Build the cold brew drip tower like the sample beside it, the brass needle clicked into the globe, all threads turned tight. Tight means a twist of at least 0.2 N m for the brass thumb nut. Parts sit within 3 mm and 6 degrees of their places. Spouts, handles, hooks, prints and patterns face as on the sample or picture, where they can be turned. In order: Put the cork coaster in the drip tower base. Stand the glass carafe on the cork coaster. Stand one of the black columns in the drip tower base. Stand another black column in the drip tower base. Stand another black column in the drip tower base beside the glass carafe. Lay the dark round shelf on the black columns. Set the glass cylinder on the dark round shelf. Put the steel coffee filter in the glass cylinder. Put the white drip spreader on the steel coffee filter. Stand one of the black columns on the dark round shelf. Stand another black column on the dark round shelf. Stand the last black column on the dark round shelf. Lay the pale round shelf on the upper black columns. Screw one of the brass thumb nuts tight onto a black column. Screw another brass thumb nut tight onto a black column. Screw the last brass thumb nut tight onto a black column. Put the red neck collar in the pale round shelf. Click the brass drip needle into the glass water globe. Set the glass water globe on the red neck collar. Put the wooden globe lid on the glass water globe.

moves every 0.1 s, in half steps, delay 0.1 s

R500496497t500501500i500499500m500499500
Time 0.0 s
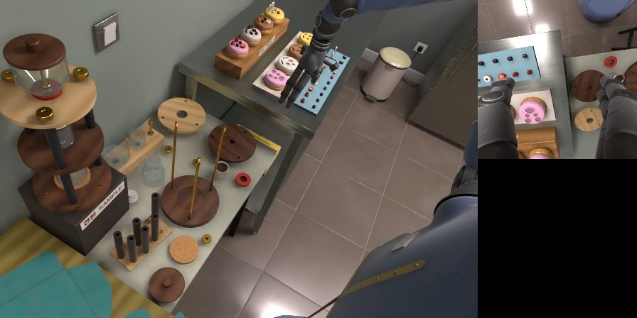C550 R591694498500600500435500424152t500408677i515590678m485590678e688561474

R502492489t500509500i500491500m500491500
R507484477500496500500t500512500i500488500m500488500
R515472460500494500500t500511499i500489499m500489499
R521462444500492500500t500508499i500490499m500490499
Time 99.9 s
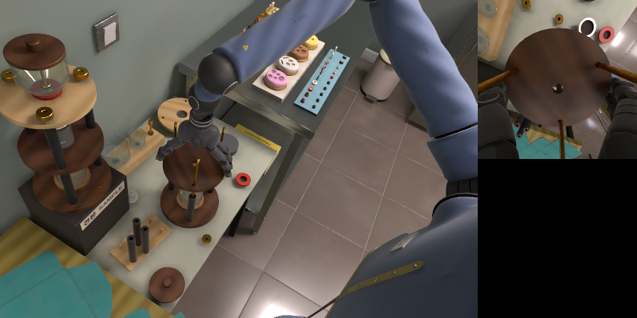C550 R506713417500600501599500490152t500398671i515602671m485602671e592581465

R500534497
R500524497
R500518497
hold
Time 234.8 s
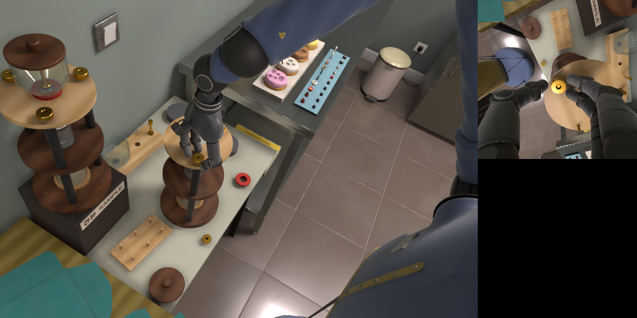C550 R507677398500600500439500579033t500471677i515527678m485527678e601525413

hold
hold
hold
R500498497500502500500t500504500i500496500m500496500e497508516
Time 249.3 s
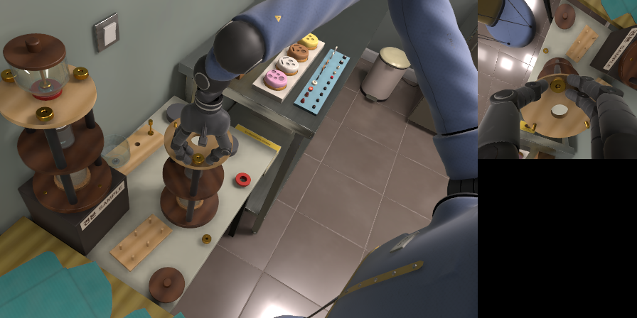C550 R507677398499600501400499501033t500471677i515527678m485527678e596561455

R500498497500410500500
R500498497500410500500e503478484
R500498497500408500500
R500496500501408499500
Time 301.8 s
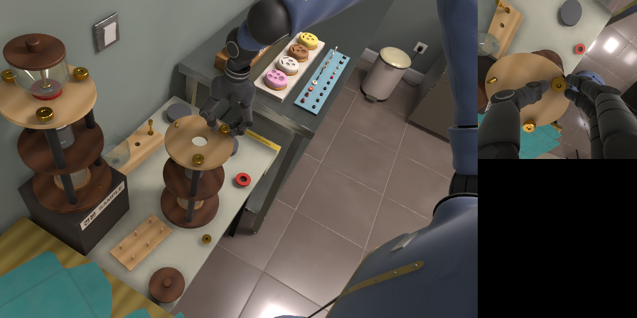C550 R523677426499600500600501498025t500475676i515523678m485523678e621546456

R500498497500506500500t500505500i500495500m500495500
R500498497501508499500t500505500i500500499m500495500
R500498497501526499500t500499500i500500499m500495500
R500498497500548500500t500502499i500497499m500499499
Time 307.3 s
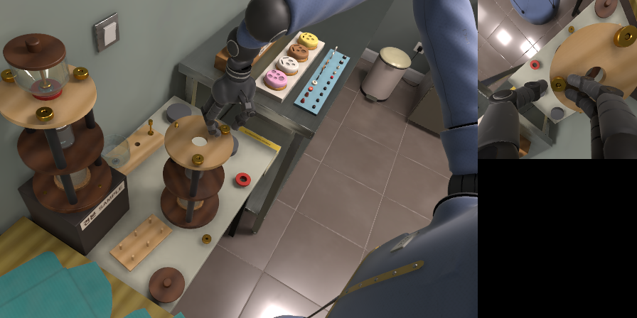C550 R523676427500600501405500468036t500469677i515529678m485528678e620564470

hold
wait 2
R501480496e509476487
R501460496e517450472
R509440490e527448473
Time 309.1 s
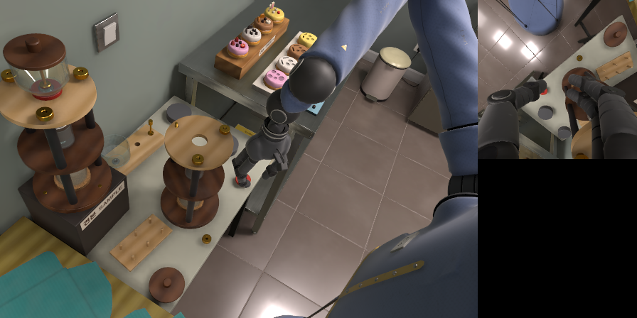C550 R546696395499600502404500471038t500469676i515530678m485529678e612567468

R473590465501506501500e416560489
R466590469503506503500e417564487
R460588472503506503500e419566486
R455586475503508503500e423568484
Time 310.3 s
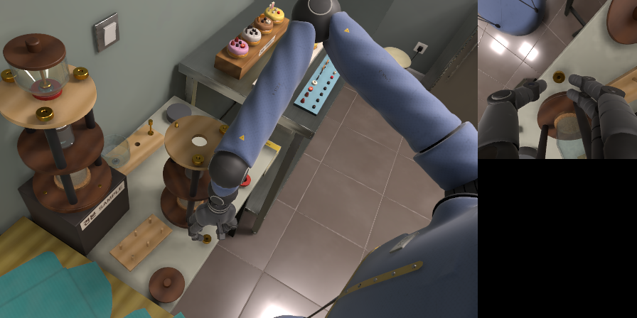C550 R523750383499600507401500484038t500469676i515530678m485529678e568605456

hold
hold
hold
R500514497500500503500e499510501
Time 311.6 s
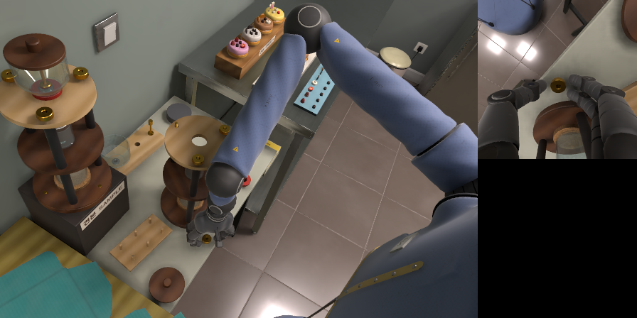C550 R522759383497600508401499485038t500469676i515530678m485529678e565613456

Rt500504500i500495500m500494500
Rt500504500i500495500m500494500
Rt500504500i500495500m500494500
Rt500504500i500495500m500494500
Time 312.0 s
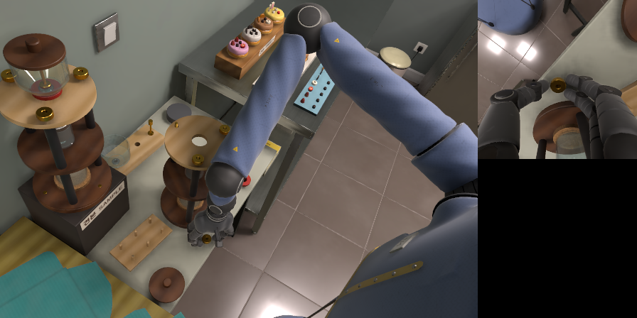C550 R522759383497600508401499485026t500475676i515523678m485522678e566613456

Rt500504500i500495500m500494500
Rt500499500i500495500m500499499
Rt500502499i500498499m500497498
Rt500505498i500497498m500496498
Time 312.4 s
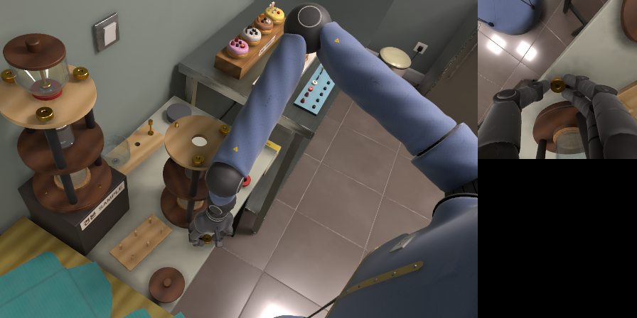C550 R522759383497600508401499485021t500475677i515519679m485519678e566613456

Rt500508497i500497498m500495498
Rt500506498m500496499
Ri500497499
hold
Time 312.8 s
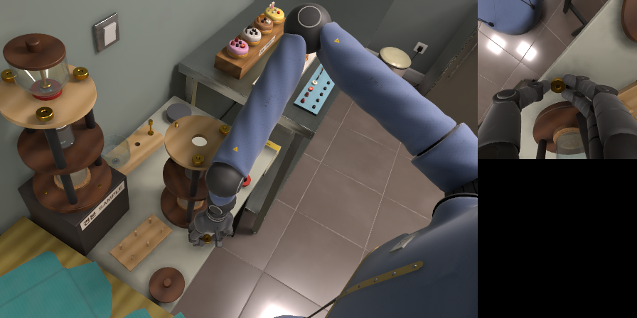C550 R522759383497600508401499485020t500477676i515519678m485519678e566613456

Rm500495499
hold
hold
R500480497
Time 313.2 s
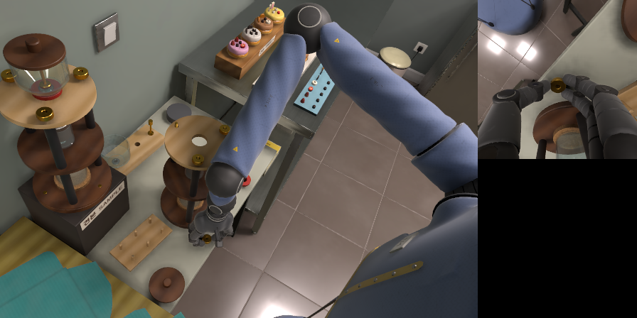C550 R522759383497600508401499485020t500477676i515519678m485519678e566613456

R498460496500498500500t500506498m500495498
R493436493500496500500i500496499e511452497
R485418487500494500500e511438491
R473406479500492500500t500507498i500495499m500494498e508434483
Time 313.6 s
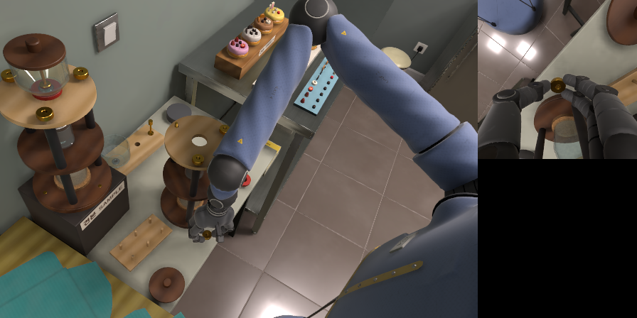C550 R521749382497600507402498482019t500477676i515519678m485518678e567607456

R468404476501490499500e504434477
R465402473501488499500e504434474
R463402475500486500500t500507498i500495498e509434475
R465400479500486500500e513438480
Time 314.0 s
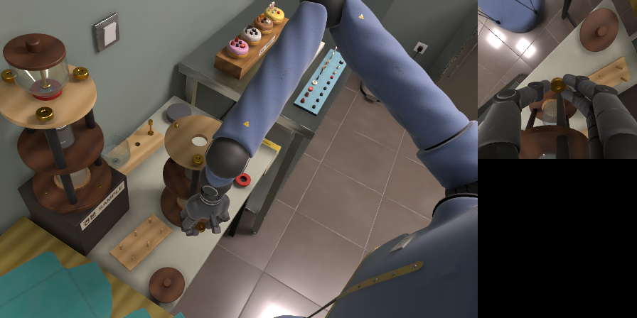C550 R514728377496600507403498474019t500477676i515519678m485518678e568591450

R465400482500484500500e516440479
R461402486499482499500e516444479
R460402491499480499500e519442479
R459402498500476500500e523442480
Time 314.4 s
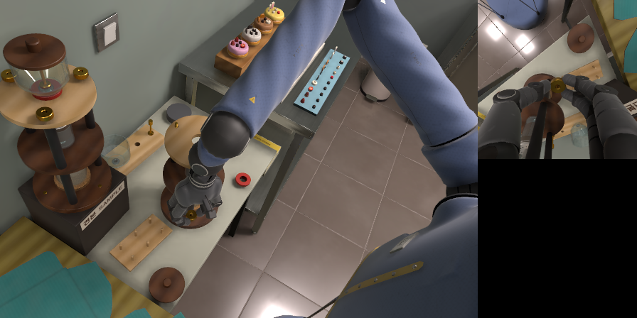C550 R506706374496600506408499462019t500477676i515519678m485518678e572577445

R461402505500472500500e525446482
R460404515500470500500e528450484
R460410523500466500500e528454487
R462420530500464500500e526460492
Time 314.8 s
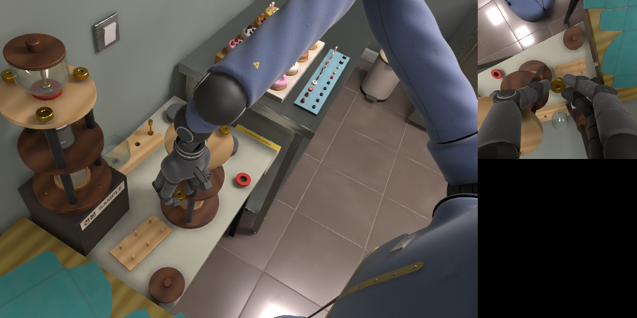C550 R496682378495600505421499439019t500477676i515519678m485518678e579561440

R465430536501464501500e525464493
R472442540501464501500e525472496
R477450541500464500500e525476499
R482456543500464500500
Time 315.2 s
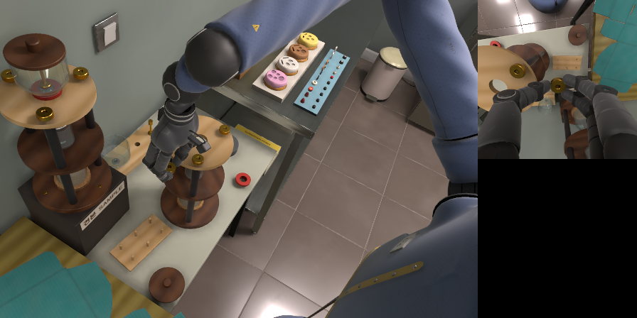C550 R489669387493600503441499419019t500477676i515519678m485518678e586553439

R487464545501464501500
R491470546501464501500
R495474547500464500500
R498480547500464500500
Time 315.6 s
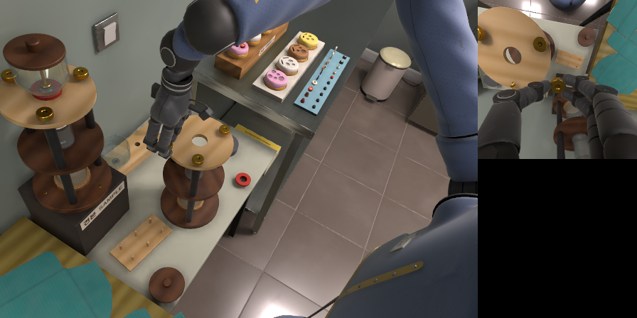C550 R487662398493600501466498406019t500477676i515519678m485518678e592550441

R500482548501464501500e520488505
R503486551503464500500e521486503
R505488548501464499500e519492506
R507492549500464500500e518496510
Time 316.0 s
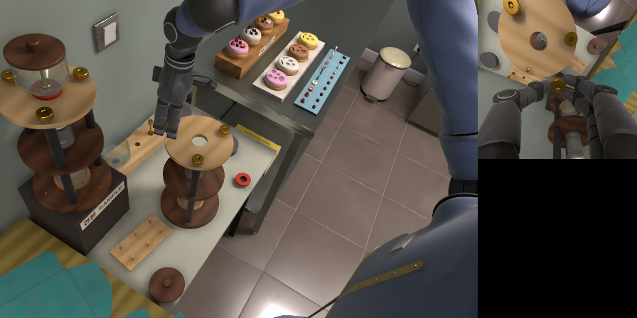C550 R487660408493600500490499400019t500477676i515519678m485518678e596547442

R508494551500466500500e519496512
R510496552501464501500e518496510
R510502549503464500500e513500509
R511522542501470499500e505510512
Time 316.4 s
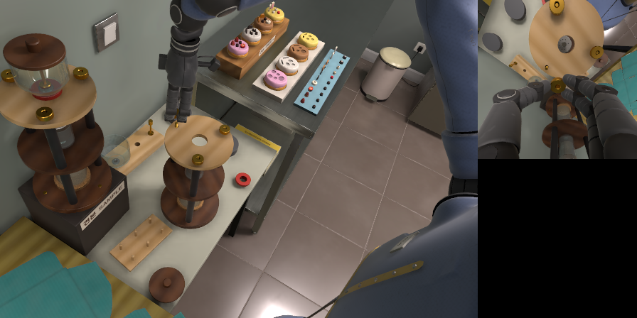C550 R489659420493600498518499402019t500477676i515519678m485518678e601545444

R507542534500476500500e497520519
R504544517e492522517
R502536504500496500500
R501518496
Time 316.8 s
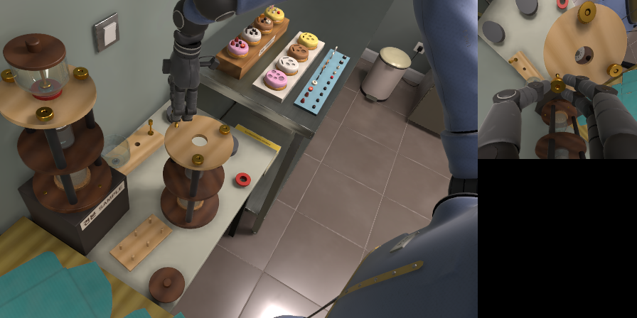C550 R490669427494600496533498406019t500477676i515519678m485518678e601549448

hold
hold
hold
hold
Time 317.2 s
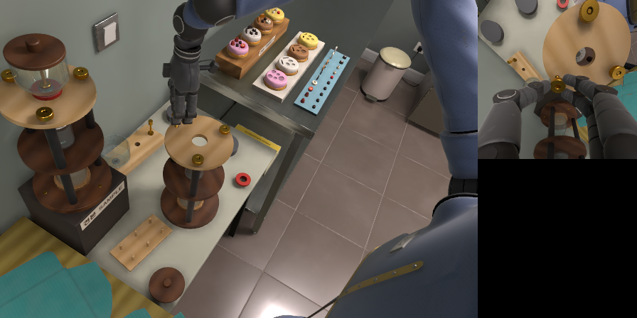C550 R490669427494600497533499406019t500477676i515519678m485518678e601549448

R500506497501500501500
R500514497
R501518496
R501516496
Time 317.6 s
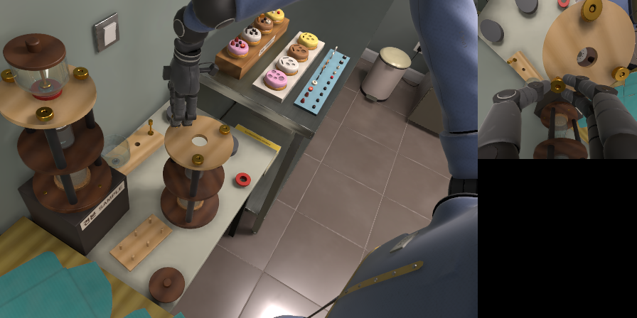C550 R490672427494600497533499406019t500477676i515519678m485518678e601551449

R500514497
R500512497
R501506496
hold
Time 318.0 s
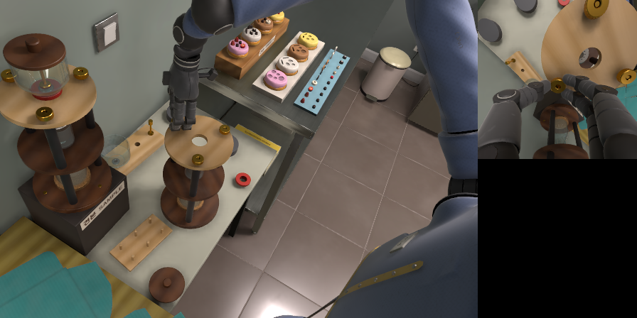C550 R490675427494600497533499406019t500477676i515519678m485518678e600552450

hold
hold
R500496497504502493500t500506498i500497499m500495498
R498496496508508488500t500505499i500498500m500496499
R500496494505526491500t500504499i500499500
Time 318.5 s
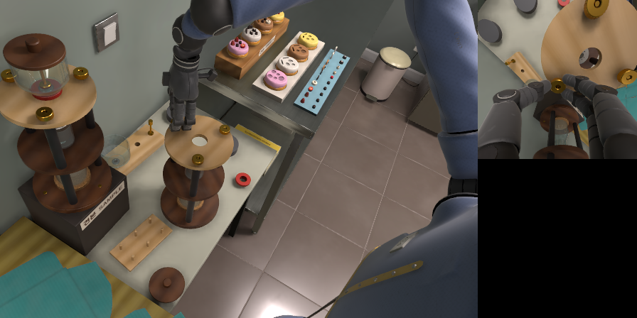C550 R490676427496600498532500405019t500477676i515518678m485519678e598552448

R501498496503548497500m500496499e488514505
R504498498500568500500m500497499
R503498497500582500500t500504498i500499499e494530524
R503498497500588500500t500503499m500497499
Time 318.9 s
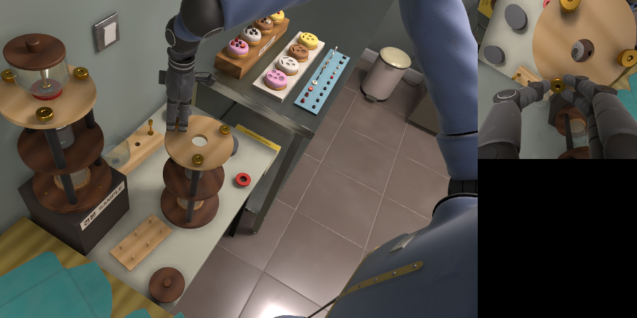C550 R490675427499600501498501400020t500477677i515519678m485519678e595554448

R501498496500590500500e494532522
R501498496500590500500
R501498496500588500500i500499500e493532520
R501500496499588499500
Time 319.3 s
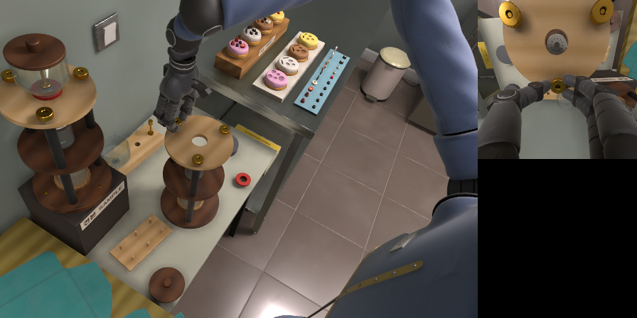C550 R491676426499600501429500430020t500477676i515519678m485520679e595562454

R501498496500588500500e492530517
R501500496500588500500i500499500
R501500496500590500500e491530516
R501500496500590500500
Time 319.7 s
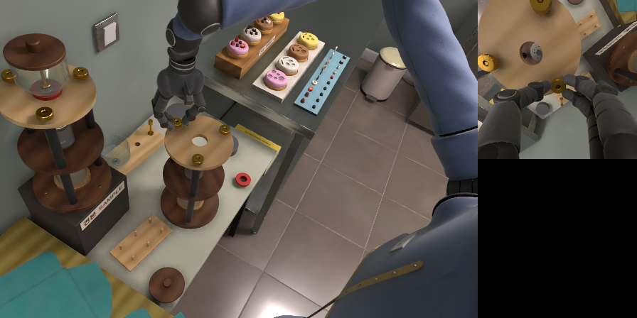C550 R491676426499600501400499491020t500477676i515519678m485520679e594568458

R501498496500586500500e493522510
R500500497500574500500e497498494
R501500496500556500500e498476482
R501498496500530500500
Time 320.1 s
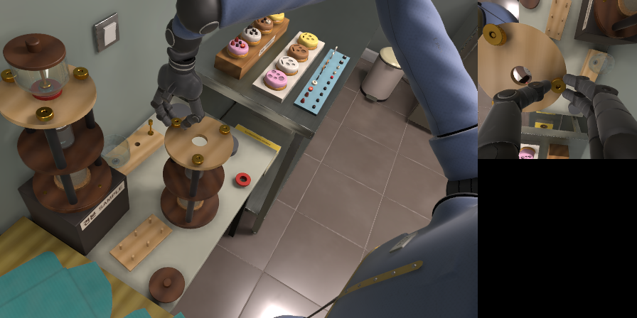C550 R490676426499600501413499549020t500477676i515520678m485520678e594567458

R501498496500510500500
hold
hold
R501498496500496500500t500501500i500499500m500498500
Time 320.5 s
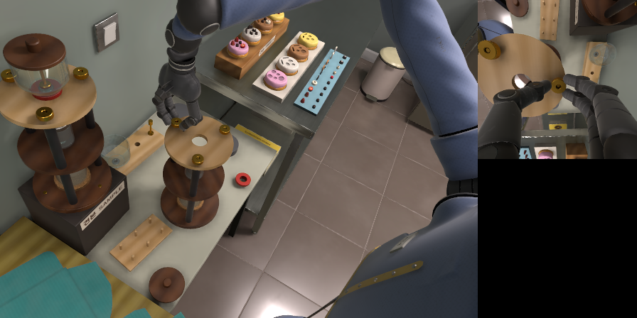C550 R490676426499600501418499557020t500477676i515520678m485520679e594566457

Rt500501500i500499500m500500501
R500498497500496500500t500498500i500502500m500502500
R500500497500492500500t500497500i500503500m500503500
R501500499500474500500t500496500i500504500m500504499e498492493
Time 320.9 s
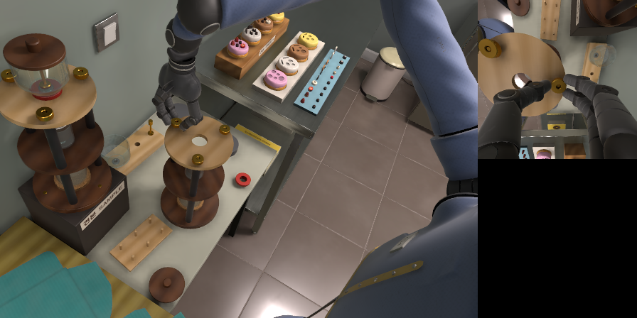C550 R490676426499600501416499554023t500476676i515521678m485522679e594566457

R501498499500452500500t500496500i500506500m500506499
R501494496500430500500
R500496497501414499500i500503500m500503500e498478482
R499498499500406500500m500501500
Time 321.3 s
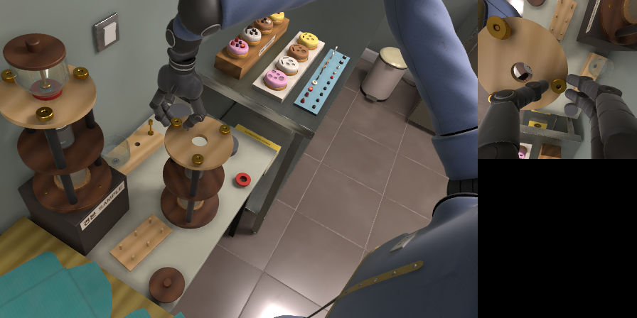C550 R491676426500600500401499514033t500472676i515527679m485527678e594562454

R500498497500402500500e500472476
R501496499501400501500
R500494500501402501500e499472475
R499496499500402500500
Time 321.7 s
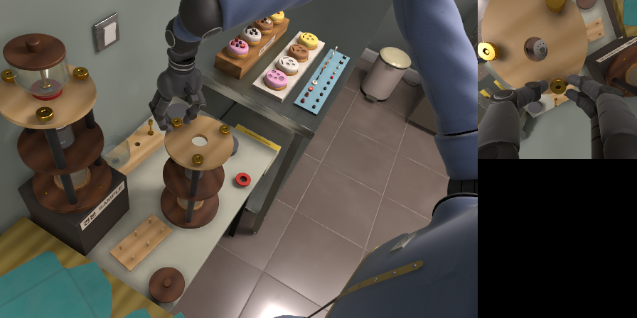C550 R491676426499600501413500450033t500472676i515527679m485528678e595556450

R500498497500400500500e494474471
R499498499500402500500
R500496497501402501500e495472466
R500498497501402501500
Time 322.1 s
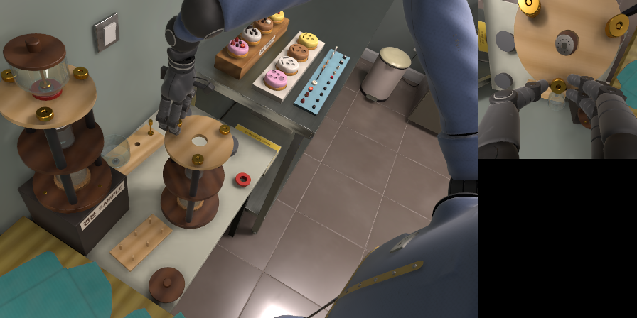C550 R490676427500600500472500404033t500472676i515527679m485528678e595550443

R498498496500402500500
R498498496500400500500e489474461
R498498496501400501500
R500496494501402501500
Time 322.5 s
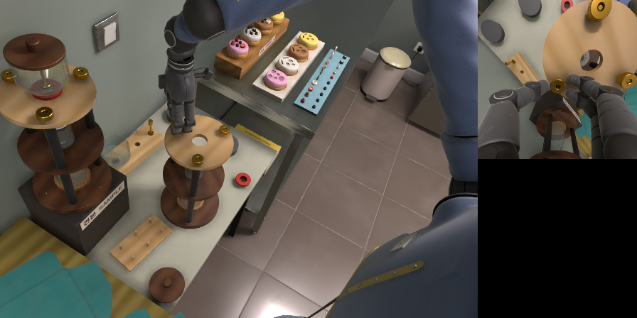C550 R490676427500600500547500412033t500472676i515527679m485528678e594543435

R498496496500402500500e489478458
R500496497500402500500
R500496497501402501500
R500498497501404501500e488482457
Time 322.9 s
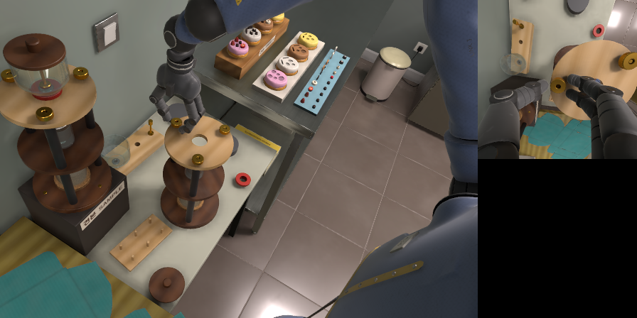C550 R490676426500600500597501478033t500472676i515527679m485528678e593535423

R501498496500404500500
R503498494500406500500e491496481
R501496496500406500500e496504499
R500496497500406500500e496506504
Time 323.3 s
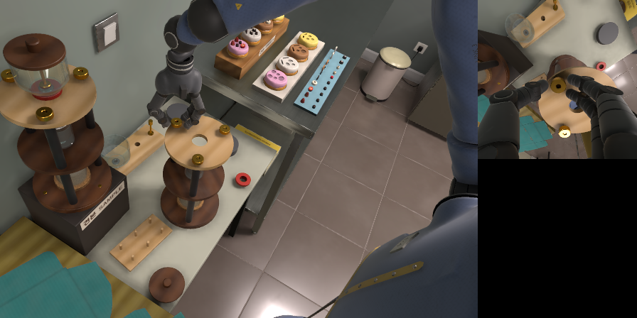C550 R490676426500600501591500541033t500472676i515528679m485528678e592532417

R501498496500406500500e496504504
R503498494500406500500e496504504
R503498494500406500500e496504504
R501498496501408501500e496506504
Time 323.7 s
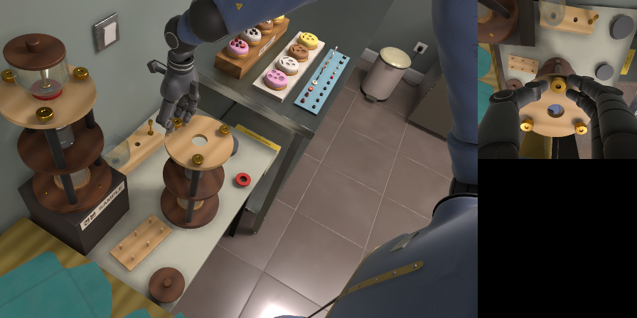C550 R490676426500600500540500591033t500472676i515528679m485528678e592532417

R501498499501406501500e496506504
R503496497501414499500e496506504
R503496497501430499500e494506503
R500498497500452500500
